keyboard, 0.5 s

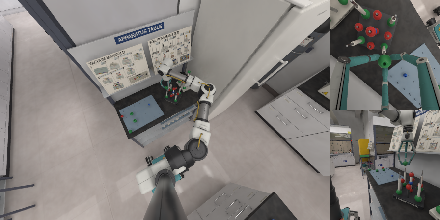R 14 906 692, 0 100 -1, -65 -1 -76, 29, tips 0 -22 199, 17 10 199, -18 11 199. Base. Camera 1110, 0 90 44, 100 0 0

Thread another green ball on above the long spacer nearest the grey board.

> w1 x16
